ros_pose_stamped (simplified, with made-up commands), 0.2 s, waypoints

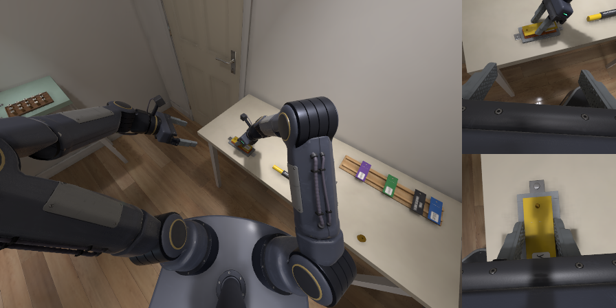R 569 41 39, 29 44 -85, 84 -55 0, 39. L 420 237 233, 43 -61 -67, -81 -58 1, 110. Base. Camera 43 12 683, 56 8 -83, 15 -99 0
right_pose: {position: {x: 0.5691, y: 0.0408, z: 0.0391}, orientation: {x: -0.846, y: -0.457, z: -0.242, w: 0.131}}
right_gripper: {position: 0.0392}
left_pose: {position: {x: 0.4202, y: 0.2368, z: 0.2331}, orientation: {x: 0.814, y: -0.415, z: 0.360, w: 0.190}}
left_gripper: {position: 0.1100}
base: {forward: 0.0000, left: 0.0000, turn_left: 0.000}

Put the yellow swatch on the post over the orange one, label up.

right_pose: {position: {x: 0.5691, y: 0.0415, z: 0.0358}, orientation: {x: -0.846, y: -0.457, z: -0.242, w: 0.132}}
right_gripper: {position: 0.0353}
left_pose: {position: {x: 0.4201, y: 0.2370, z: 0.2331}, orientation: {x: 0.814, y: -0.415, z: 0.360, w: 0.190}}
base: {forward: -0.0001, left: -0.0001, turn_left: 0.000}
